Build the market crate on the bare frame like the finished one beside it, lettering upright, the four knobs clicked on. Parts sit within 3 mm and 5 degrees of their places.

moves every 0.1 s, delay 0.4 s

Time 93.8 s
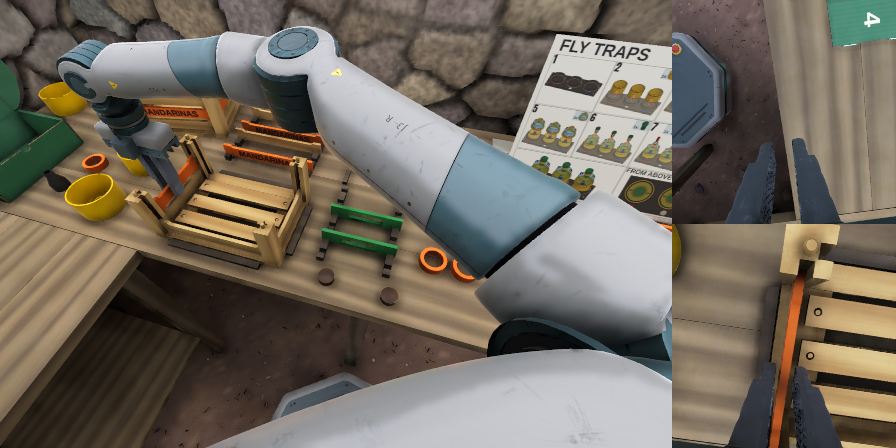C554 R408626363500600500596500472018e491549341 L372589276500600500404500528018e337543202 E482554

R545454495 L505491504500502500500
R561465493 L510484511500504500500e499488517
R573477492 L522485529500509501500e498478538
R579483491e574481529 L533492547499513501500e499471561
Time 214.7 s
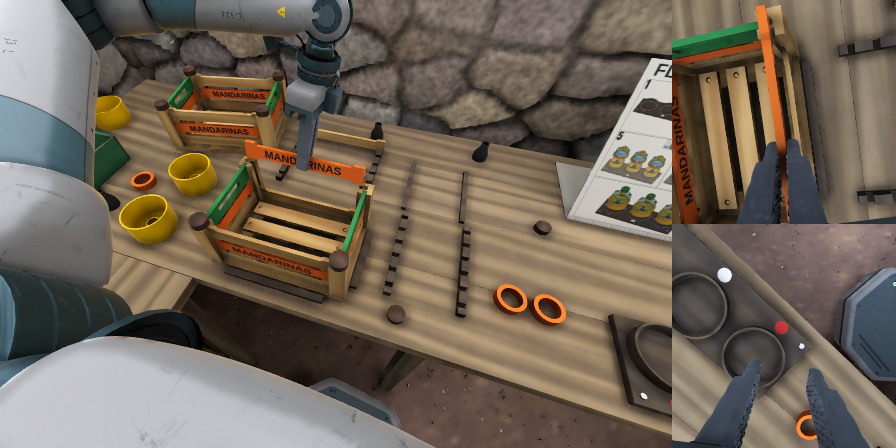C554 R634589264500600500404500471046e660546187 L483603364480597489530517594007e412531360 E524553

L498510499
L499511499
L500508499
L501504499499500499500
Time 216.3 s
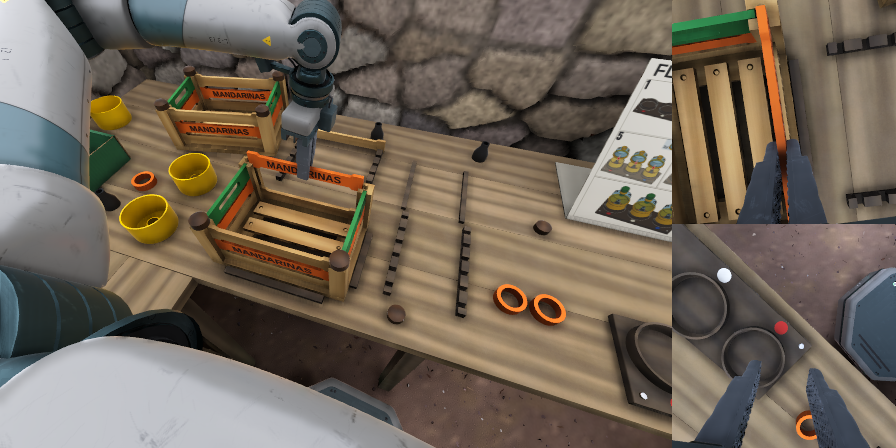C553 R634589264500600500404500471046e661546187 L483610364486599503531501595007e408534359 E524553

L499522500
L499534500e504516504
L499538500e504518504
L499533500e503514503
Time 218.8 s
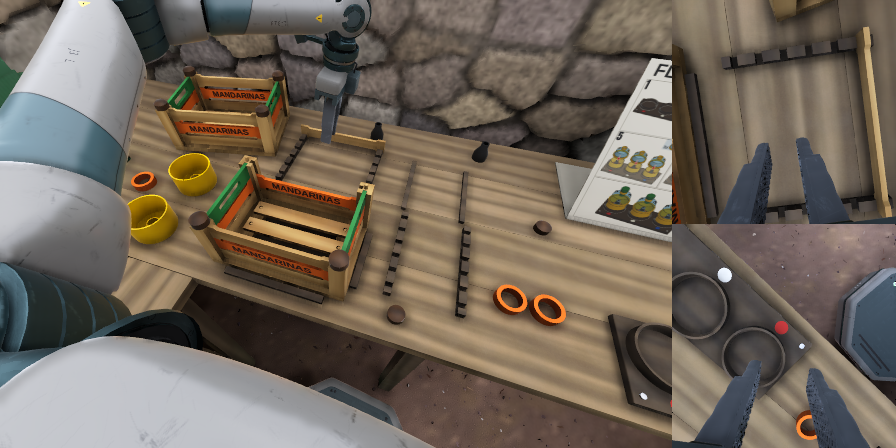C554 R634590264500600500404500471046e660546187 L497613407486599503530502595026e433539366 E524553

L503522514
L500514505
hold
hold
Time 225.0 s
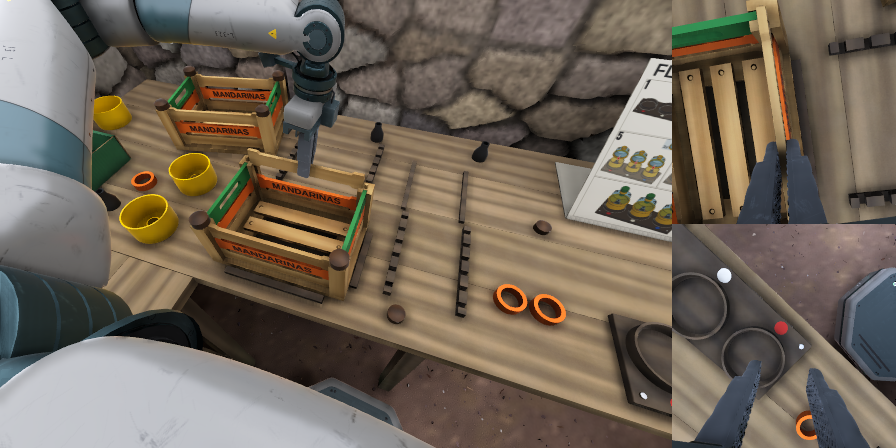C553 R634589264500600500404500471046e661546188 L483609364485599500531504595007e408534359 E524553

L499508499
L499503499
hold
hold
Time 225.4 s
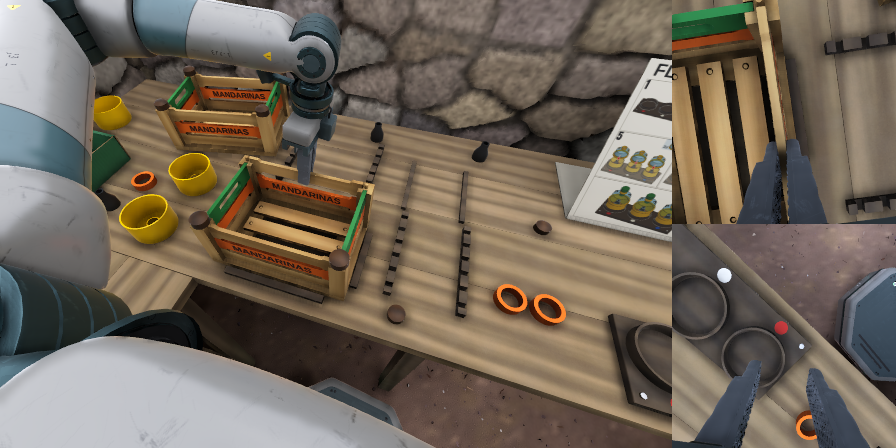C553 R634589264500600500404500471046e660546187 L483615364486599504531501595007e408538360 E524553

L499501499500500500511
hold
hold
hold
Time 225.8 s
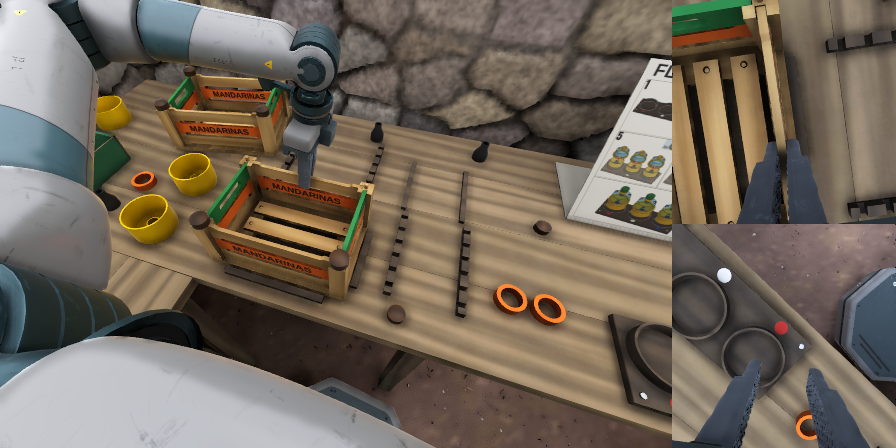C553 R634589264500600500404500471046e661546188 L483616364486599504531500595007e408538360 E524553

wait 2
R498492506500500500506 L499489499
R497487516 L497477499e497485497
R494493537 L489459497500500499500
R490506557 L477448495500500498500
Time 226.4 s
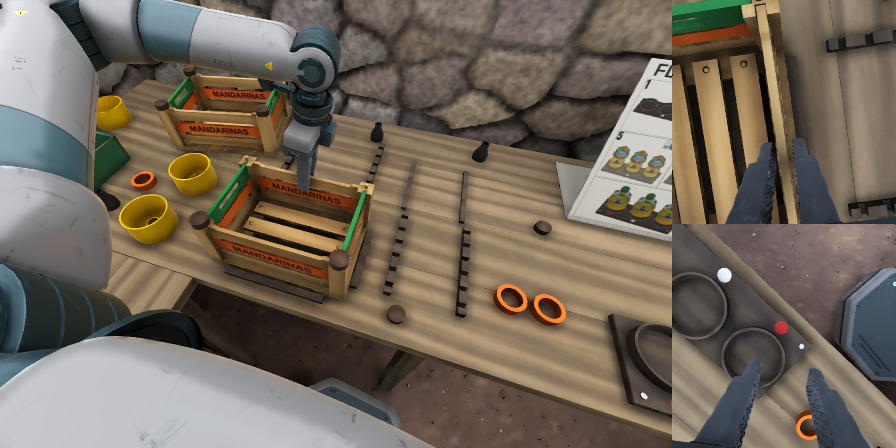C553 R634589264500600500404500471046e660546187 L483617364486599504531500595018e408538360 E524553

R488520571 L458448491499500496500
R487528576e503501575 L441456487498500495500
R487532577 L430465484498500495500
R487532577 L426470482498500494500
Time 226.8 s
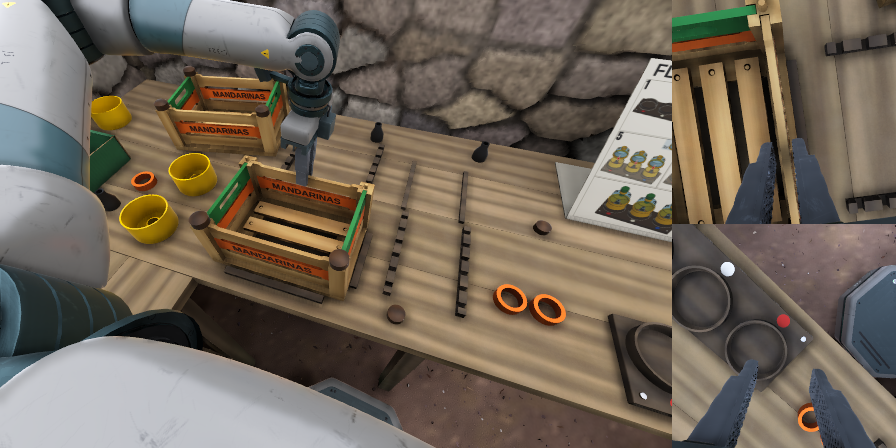C553 R633587272500600500404500471052e662545199 L481608364487599505531500595018e404532357 E524553

R487534576 L426474482498500495500
R488534577 L428477483497500495500
R489535577 L436486485498500496500
R489535577e478513570 L446496487498500497500
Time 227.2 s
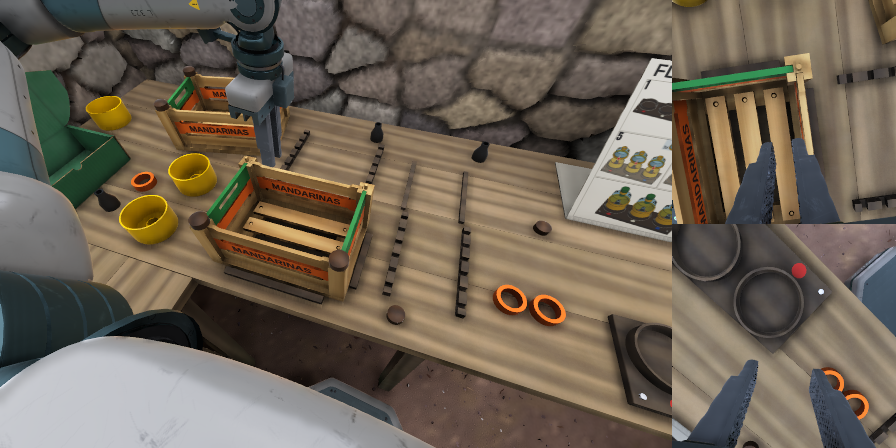C554 R629597297499600499404499471052e663546224 L462594359493600503531499595018e380533342 E524553

R490536575 L464506491
R490538571 L480511494
R493540559 L492509497
R495541544
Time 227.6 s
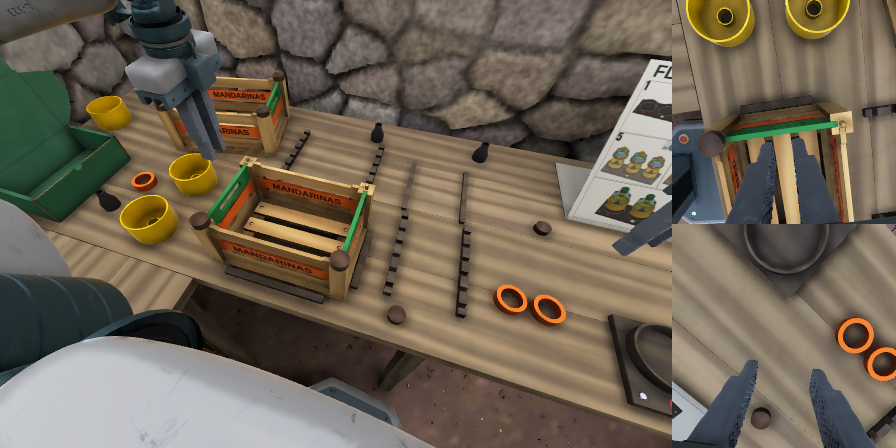C554 R625608323499600499404499471052e658551249 L440587354499600501531499595018e361541324 E524553

R498535525
R499526510
R501514502
hold
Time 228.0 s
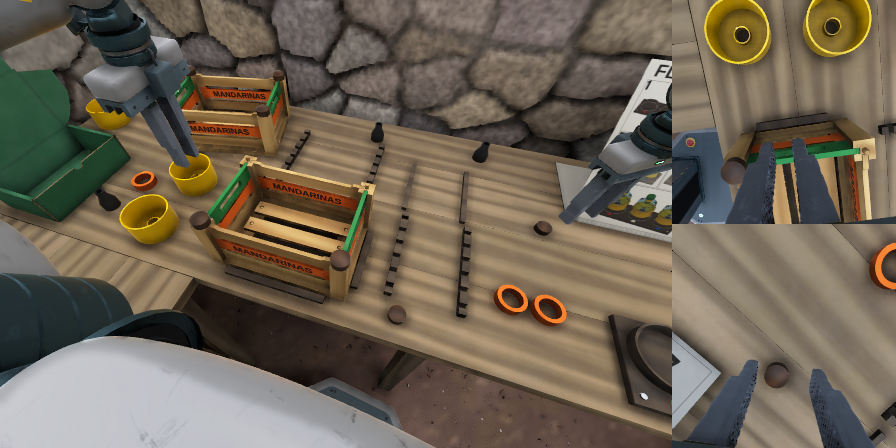C554 R622621346499600499404499471052e649556267 L432590352500600500531500595018e357544318 E524553

hold
hold
hold
hold
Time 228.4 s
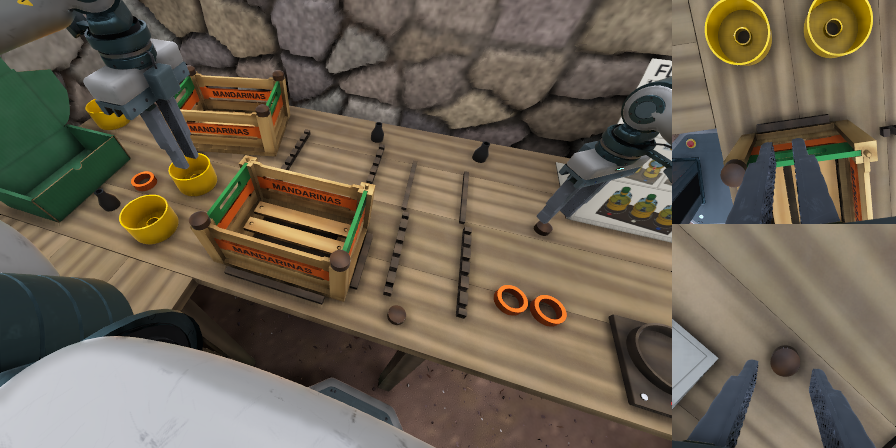C554 R621630351500600500404500471052e647560269 L432590352500600500531500595018e357544319 E524553

L501499498
R502499498 L502499498
hold
hold
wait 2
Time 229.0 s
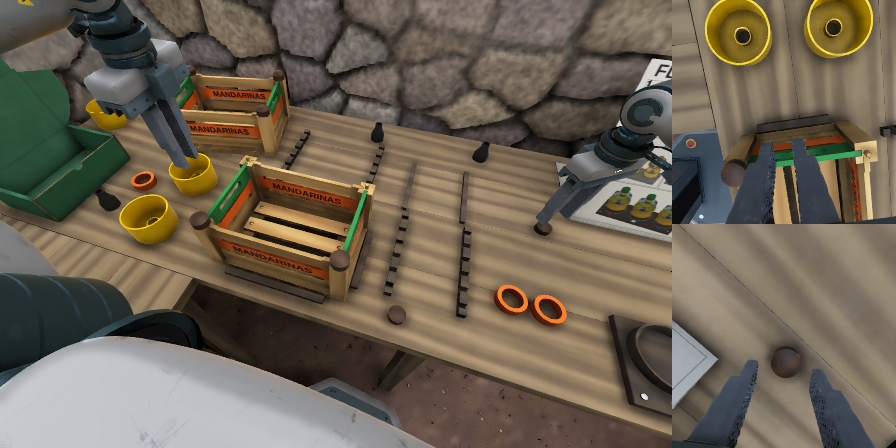C554 R622630351500600500404500471052e647560269 L432590352500600500531500595018e357544319 E524553

R499507498
R498515497
R498523497
R499525498
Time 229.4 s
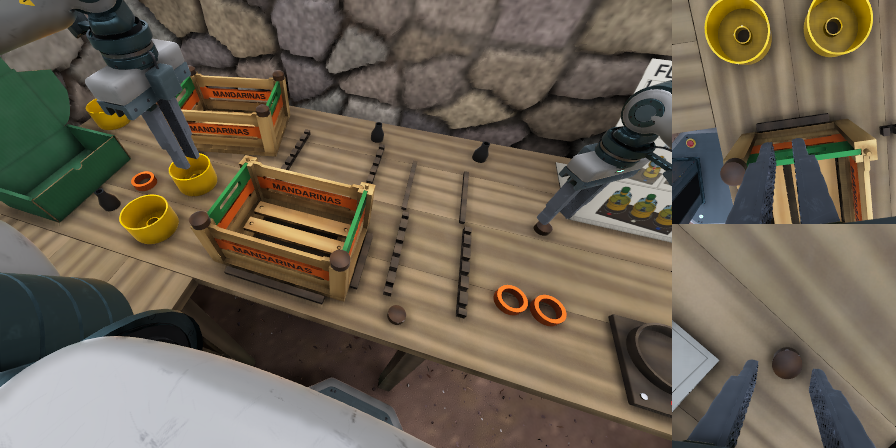C554 R622630350500600500404500471052e647560269 L433590352500600500531500595018e357544319 E524553

R499521498
R500514499
R500507499
hold
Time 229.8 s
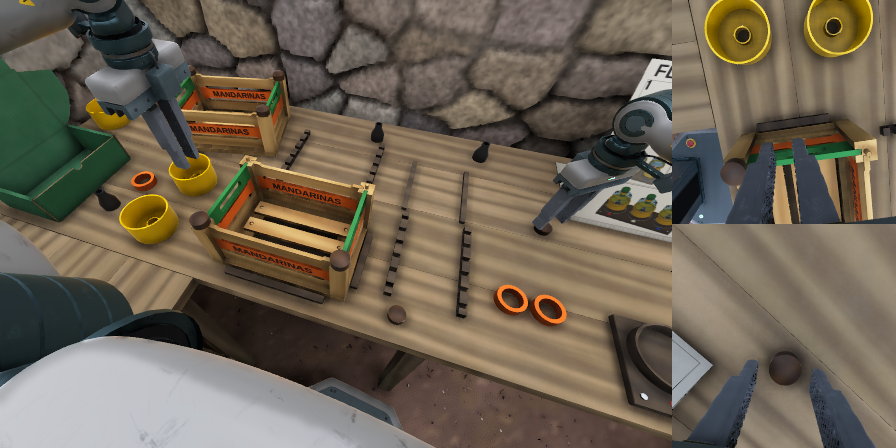C554 R621636350500600500404500471052e647563269 L433590352500600500531500595018e357544319 E524553

hold
R500499498500500500460
R500499498500500500460
R500499499500500500460
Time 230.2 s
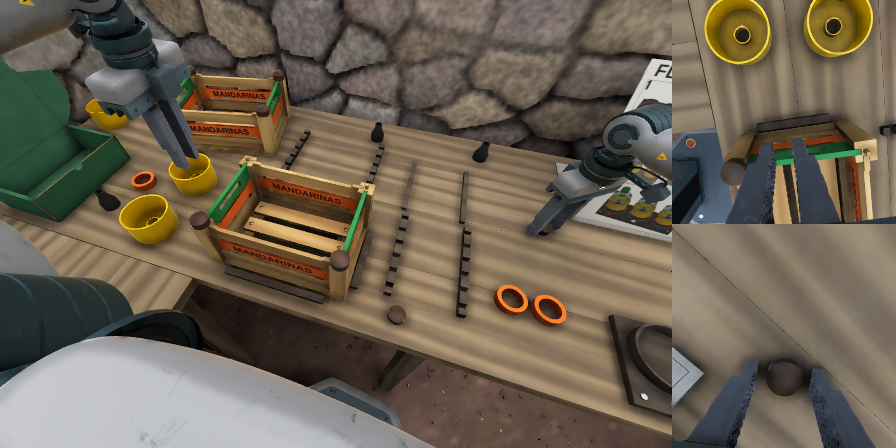C554 R621640350500600500404500471052e647565269 L433590352500600500531500595018e357544319 E524553

R500499499500500500490
R500499499500500500490
R500499499500500500490
hold
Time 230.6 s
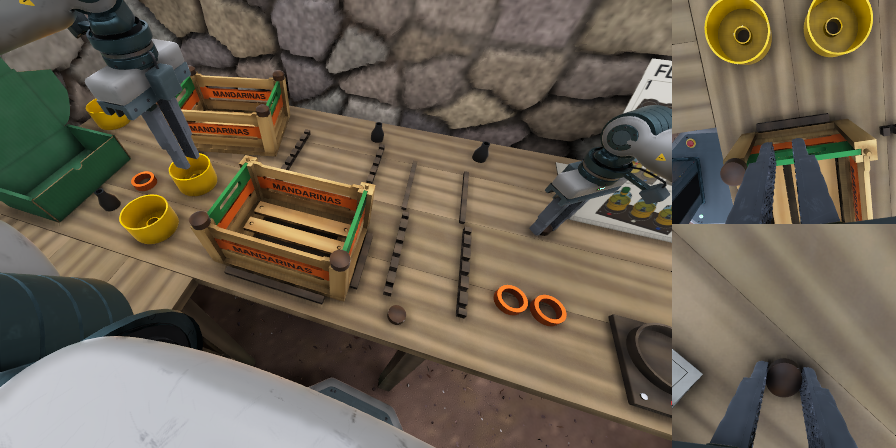C554 R621640350500600500404500471033e647565269 L433590352500600500531500595018e357544319 E524553

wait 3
R500490499
R496479499
R482463499
R465454500
R447453501
R435459501
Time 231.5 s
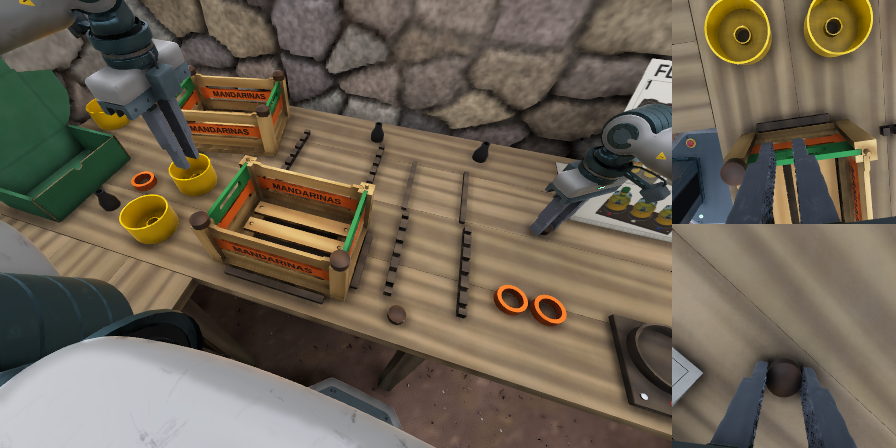C554 R621638350500600500404500471032e647564269 L433590352500600500531500595018e357544319 E524553

R429467501e478483531
R426471501e474484534
R424474501
R423476500
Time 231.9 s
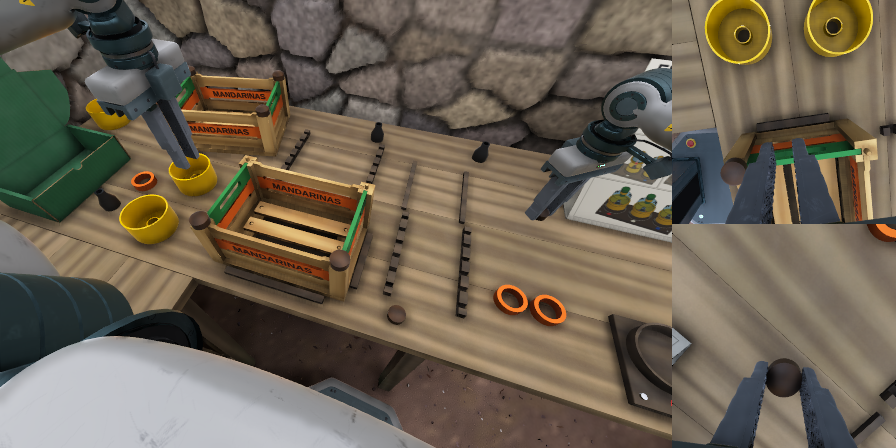C554 R606623351500600500404500471032e644557274 L433590352500600500531500595018e357544319 E524553

R423476500 L501498498
R424476501
R424476501
R424476501
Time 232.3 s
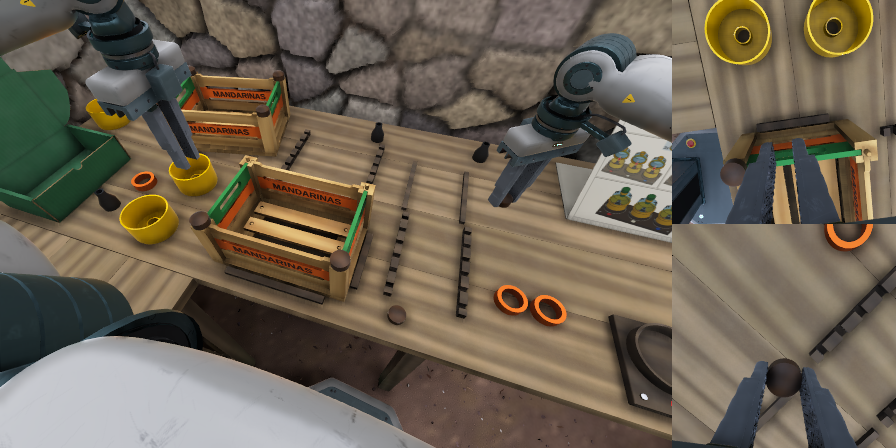C554 R580614351500600500404500471032e635552286 L433590352500600500531500595018e358544319 E524553

R424476501
R424476501
R424479501
R427483500
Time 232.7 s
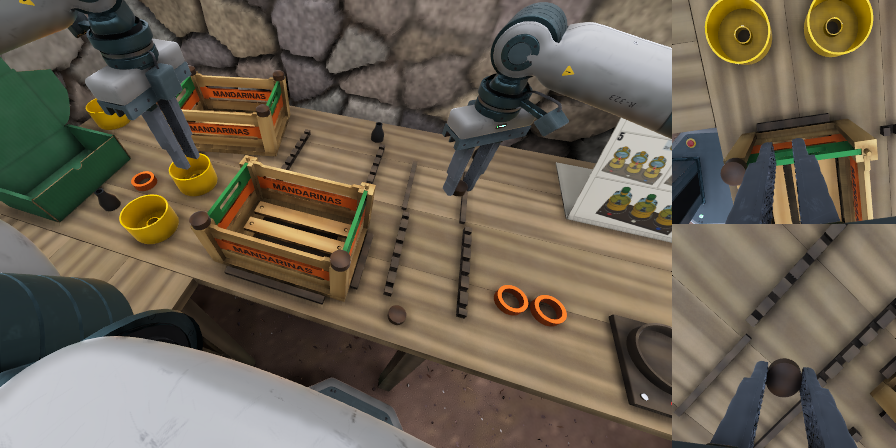C554 R555606352500600500404500471032e620548299 L433590352500600500531500595018e358544319 E524553

R438495500
R452507500
R471515500
R487516499
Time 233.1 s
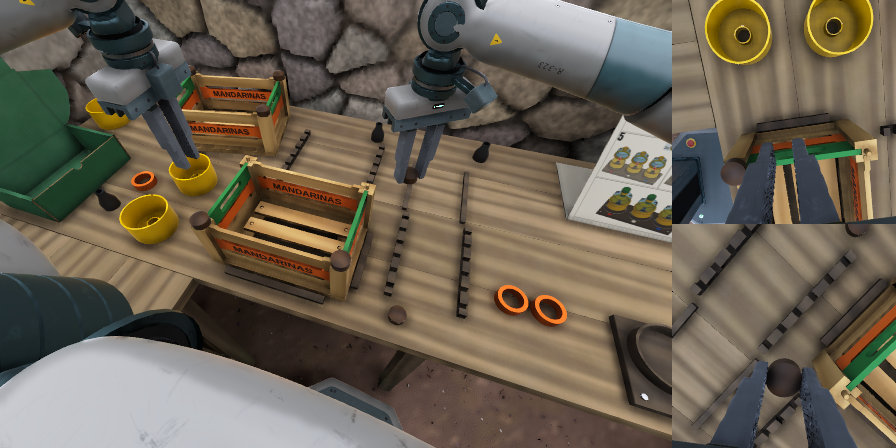C554 R529599353500600499404500471032e601542309 L433590352500600500531500595018e358544319 E524553

R497511499
R500505498
hold
hold
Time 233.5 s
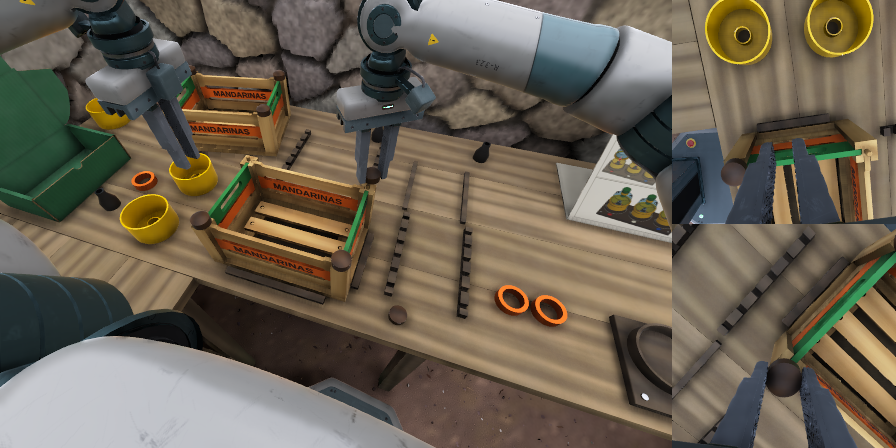C554 R516603353500600500404500471032e591544313 L433590352500600500531500595018e358543319 E524553

L500499499
hold
R501500499
R500502498
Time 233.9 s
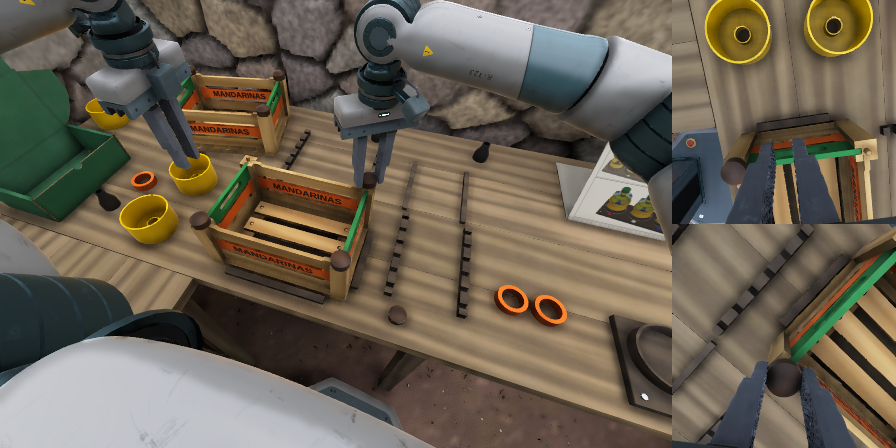C554 R516604353500600500404500471032e591545313 L433590352500600500531500595018e358544319 E524553

R500504498
R500506498
R500507499
R501508499
R501507498
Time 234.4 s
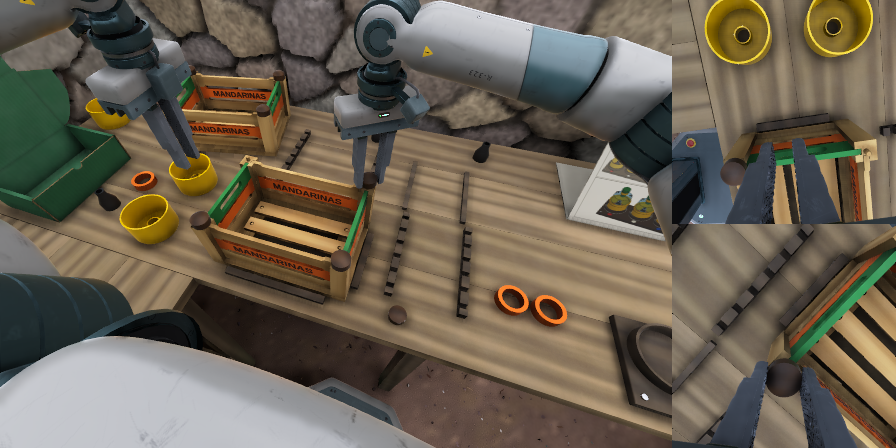C554 R516605353500600500404500471032e591545313 L433590352500600500531500595018e358543319 E524553

hold
hold
R500501499500500500510
hold
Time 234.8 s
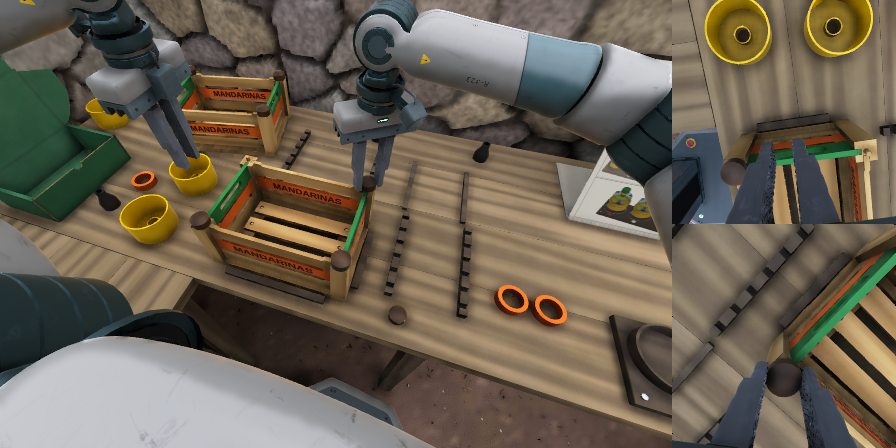C554 R516607353500600500404500471032e591547314 L433590352500600500531500595018e358544319 E524553

hold
R501499498
R501498498
R501494498
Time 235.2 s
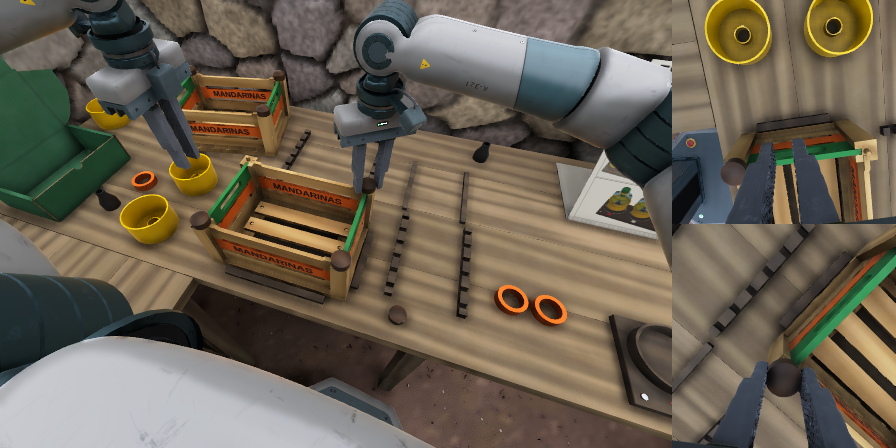C554 R516608353500600500404500471042e591547314 L433590352500600500531500595018e358544319 E524553

R500489499
R500485499
R500485498
R501489498
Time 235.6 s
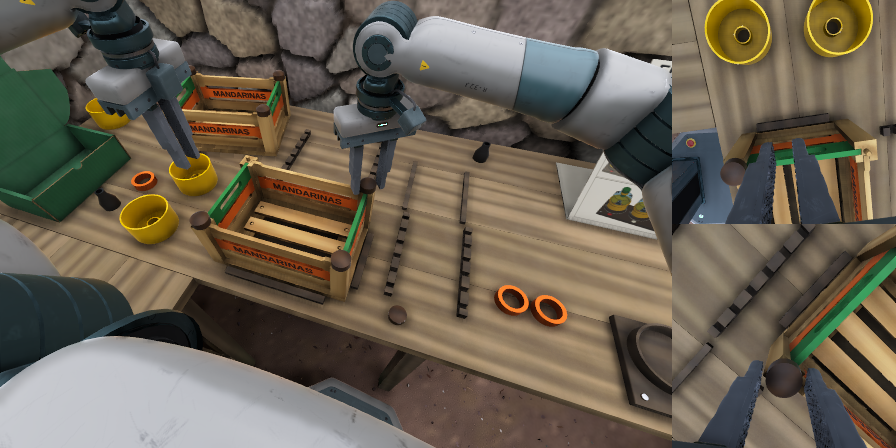C554 R516608353500600500404500471042e591547313 L433590352500600500531500595018e358543319 E524553

hold
hold
R501498499500500500468
R500499499
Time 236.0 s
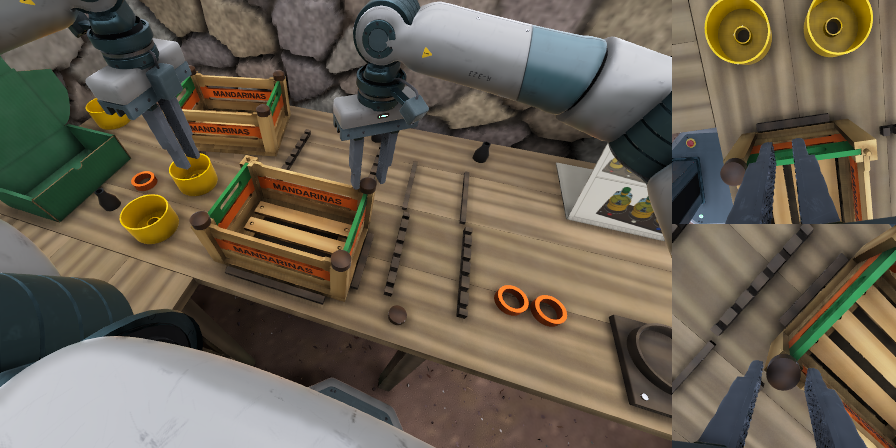C554 R516604353500600500404500471042e591545313 L433590352500600500531500595018e358543319 E524553

hold
hold
hold
R501502498
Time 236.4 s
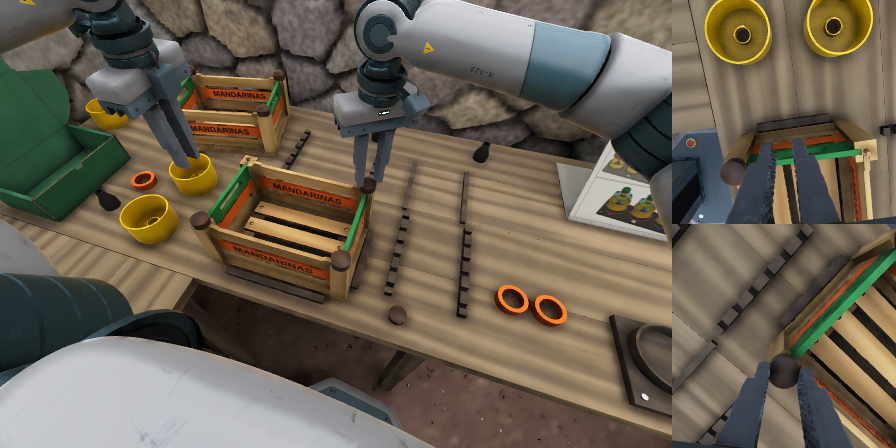C554 R516603353500600500404500471010e591544313 L433590352500600500531500595018e358543319 E524553

R501506499
R501510499
R501513499
R501516499
R501517499
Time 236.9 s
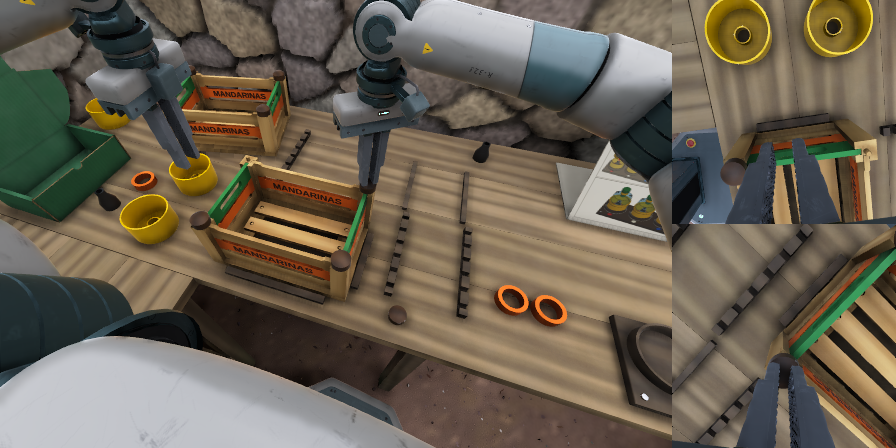C554 R516604353500600500404500471010e591544313 L433590352500600500531500595018e358544319 E524553

R501518499
R501517499
R501512499
R501506499
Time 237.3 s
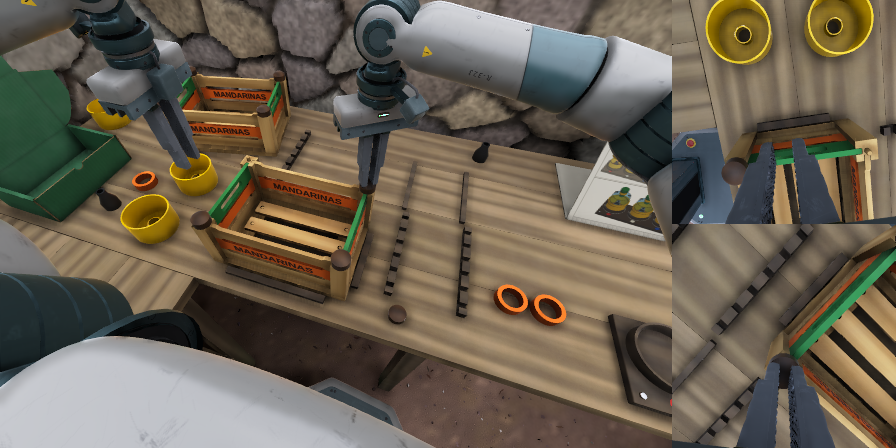C553 R516604354500600501404500471010e591545314 L433590353500600500531500595018e358544320 E524553

R501502498
R501498498500500500532
hold
hold
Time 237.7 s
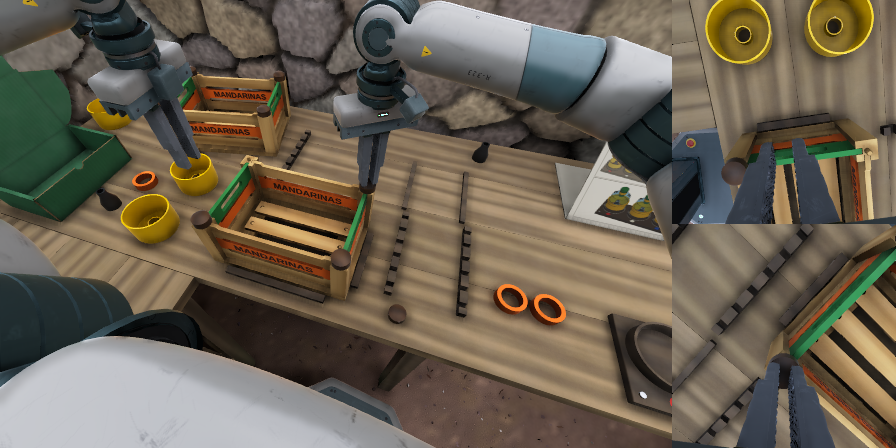C553 R516604354500600500404500471010e591545314 L433590353500600500531500595018e358544320 E524553

R501497498
R500498498
R500505499
R500511499
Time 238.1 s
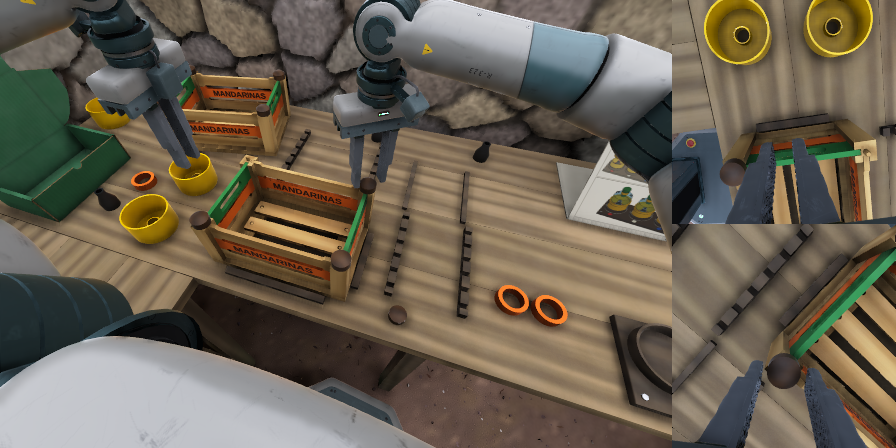C554 R516604353500600500404500471042e591545313 L433590352500600500531500595018e358543319 E524553

R501513499
R501511499
hold
hold
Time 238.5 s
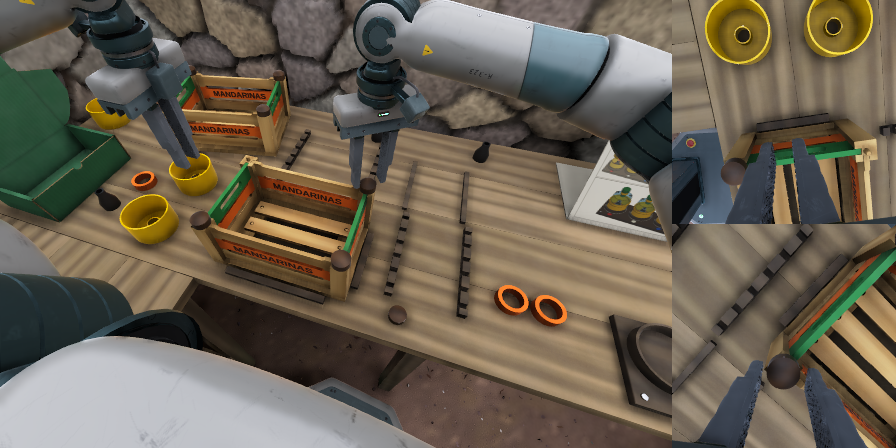C554 R516605353500600500404500471042e591545314 L433590352500600500531500595018e358543319 E524553

hold
hold
R501500498500500500497
hold
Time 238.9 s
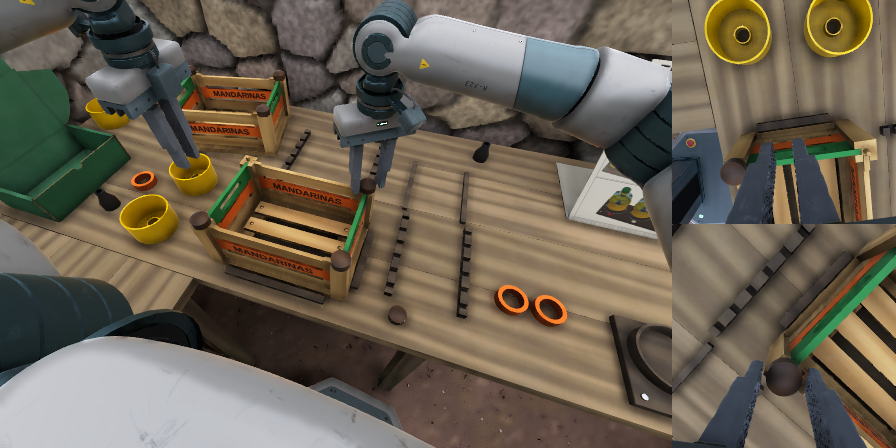C554 R516608353500600500404500471042e591547314 L433590352500600500531500595018e358544319 E524553

R501499499500500500497
R500499499
R500499499500500500497
hold
R500499498500500500497
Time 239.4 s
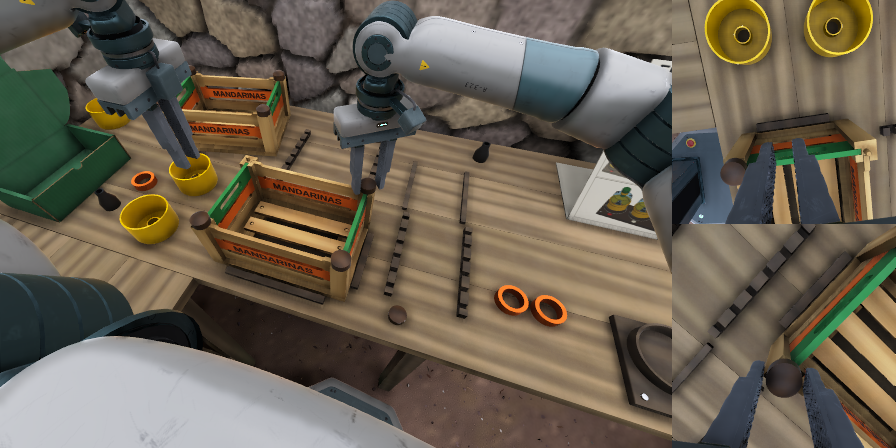C554 R516608353500600500404500471036e591547313 L433590352500600500531500595018e358543319 E524553

hold
R500498498
R500497498500500500496
R500495498500500500509
R500494499
R500494499
R501495499500500500509
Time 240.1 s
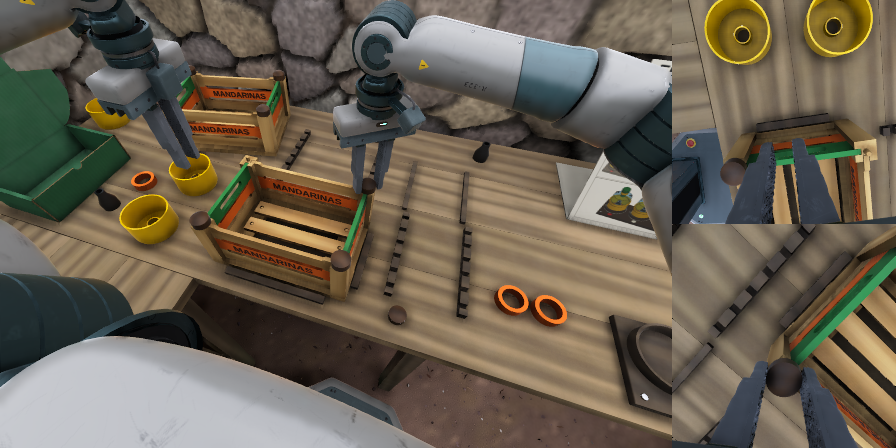C554 R516608353500600500404500471033e591547313 L433590352500600500531500595018e358543319 E524553

hold
R501497498501500500509
hold
hold
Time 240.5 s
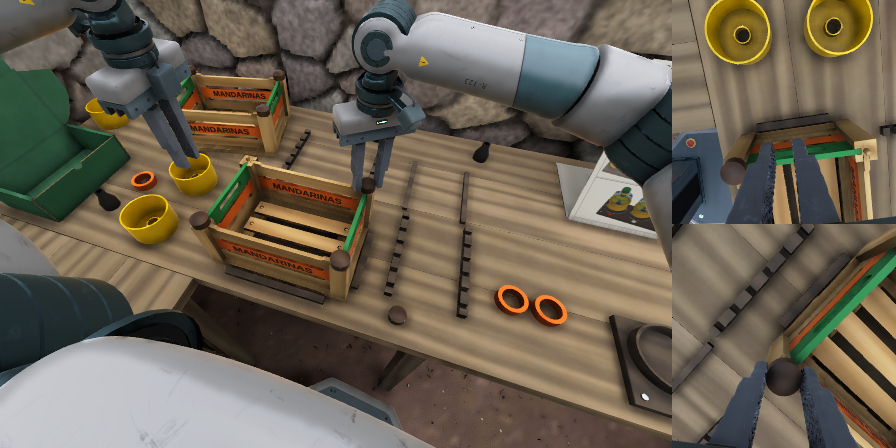C554 R516607353500600499404500471034e591546314 L433590352500600500531500595018e358544319 E524553

hold
hold
R500499499499500500512
hold
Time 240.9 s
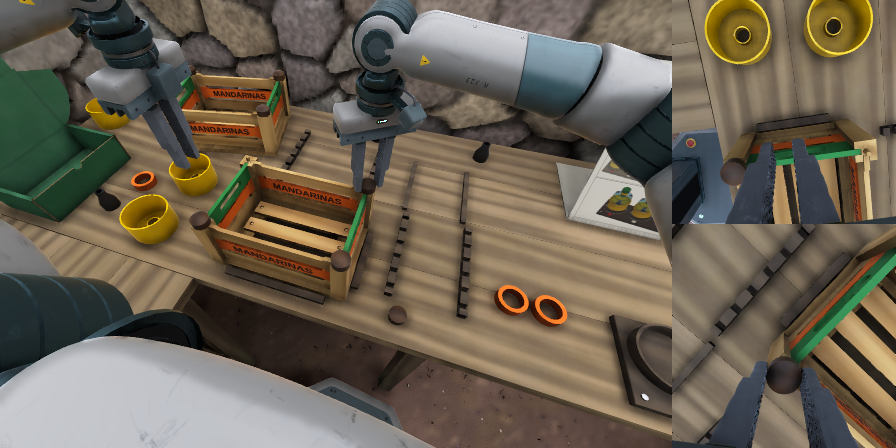C554 R516607353500600500404500471034e591546313 L433590352500600500531500595018e358543319 E524553

hold
hold
R501494498
R502483497
R512473490 L504494497500500500534
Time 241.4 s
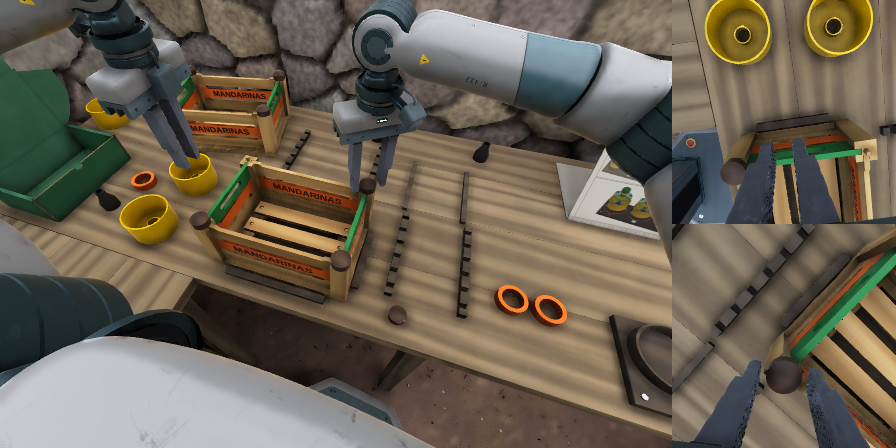C554 R516607353500600499404500471046e591546314 L433590352500600500531500595018e358544319 E524553

R529466477 L509486495
R547468464 L525483489e513484517
R560476455 L548487480e527476532
R566484450 L566496473e539470543
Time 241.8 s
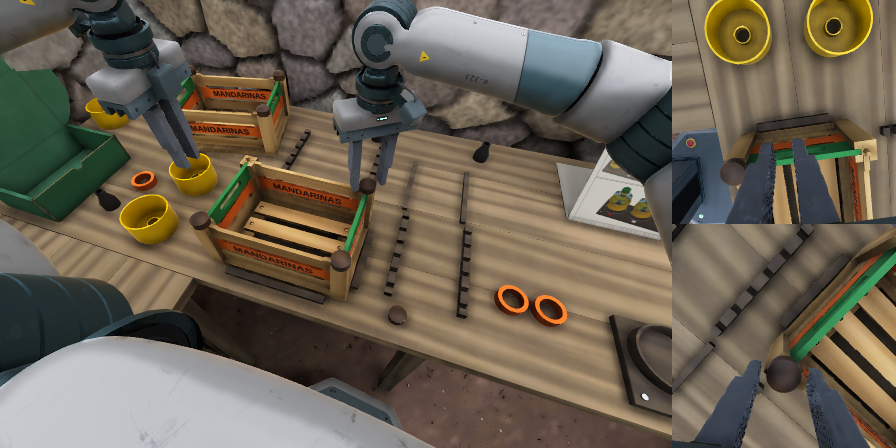C554 R516604353500600499404500471046e591544313 L433590352500600500531500595018e358543319 E524553

R568490448 L575505468e550469550
R568491447 L577512466e560470552
R567491447 L576515463e569472552
R567492447 L576515461e579474551
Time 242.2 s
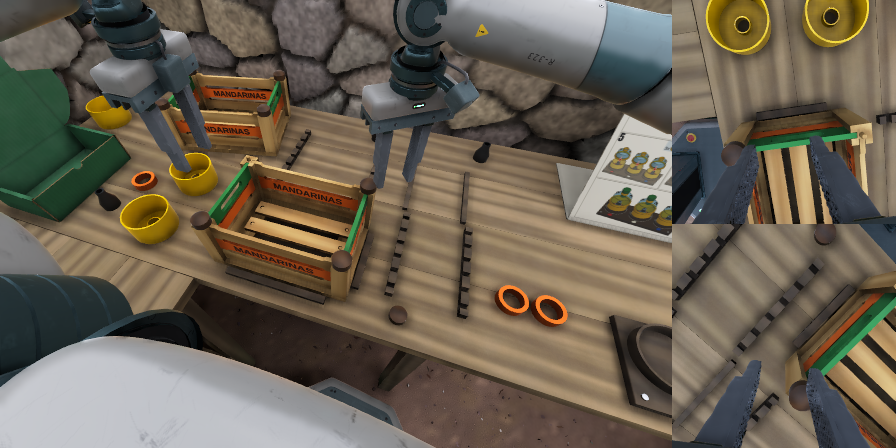C554 R531594342500600500404500471046e611539304 L443586348500600500531500595052e366536328 E524553

R567492447 L576515459e586477548
R568492447 L576515457e593479543
R568492447e553491422 L575516456e600482536
R568491447e548489416 L573516454e604486528
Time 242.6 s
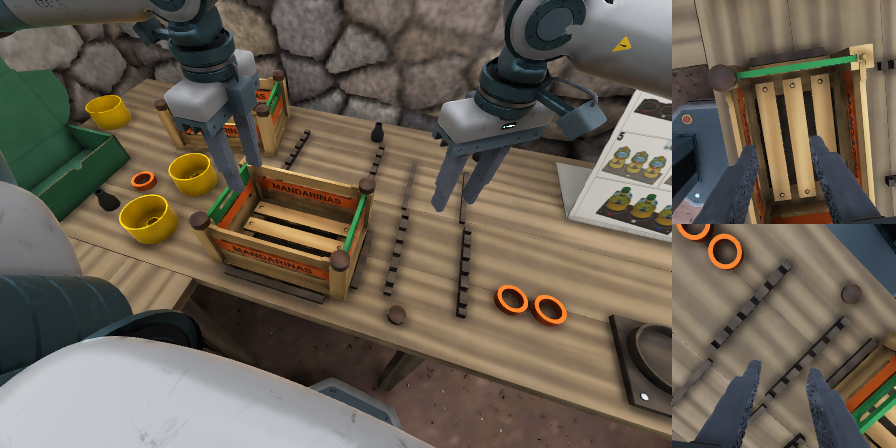C554 R554591325500600500404500471046e632539287 L468590338499600501531500595052e388526346 E524553

R567491447500500500500e543493411 L571517452e607490519
R566491447e536503410 L569521451e607497512
R566492448e529509410 L566528452e606506505
R566492448e522511410 L560539455e598519501
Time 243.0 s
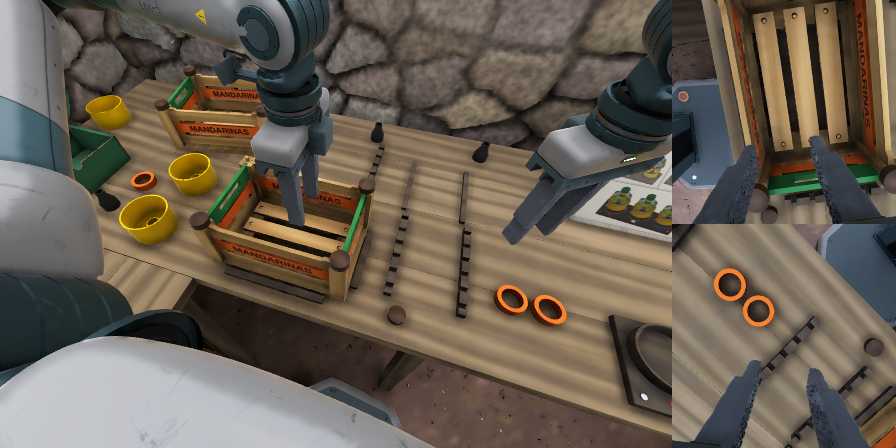C554 R573589310500600500404500471046e646539270 L490594326499600501531500595052e412520357 E524553

R566492449e515512410 L550552461e586533499
R565492449e508513411 L537559470e568543499
R564493450e501513415 L523560481e547548500
R558498454 L512551490e525542503
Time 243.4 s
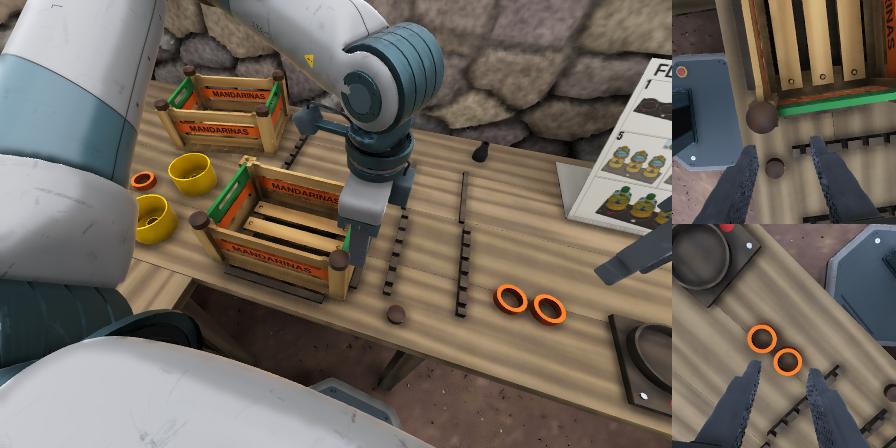C553 R599586291500600501404500471046e661539231 L516603309499600501531500595052e458518362 E524553

R550506460 L504537496e511532503
R536512471 L501522498e505519502
R522515482
R510513492
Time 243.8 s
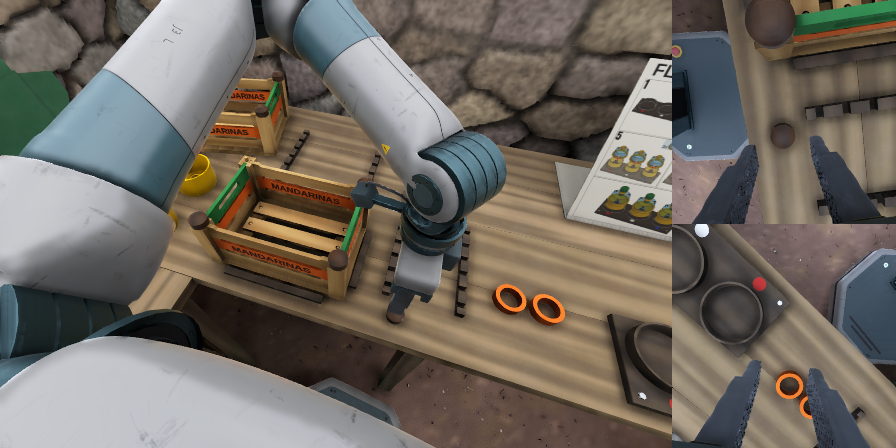C553 R621584274499600501404500471046e662544201 L528622300499600500531500595052e477532362 E524553

R503507497 L499501500
hold
hold
hold
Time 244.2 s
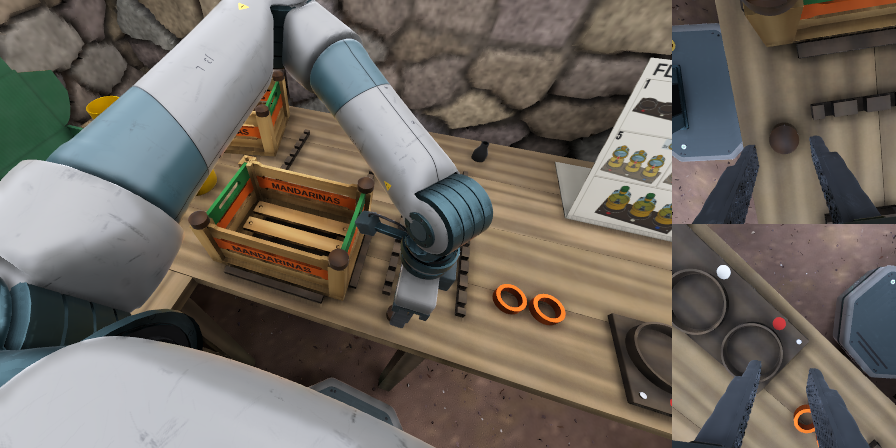C553 R633588265499600501404500471046e660547188 L529630299499600500531500595052e478537362 E524553

hold
hold
R498499500 L498499500
R497499501
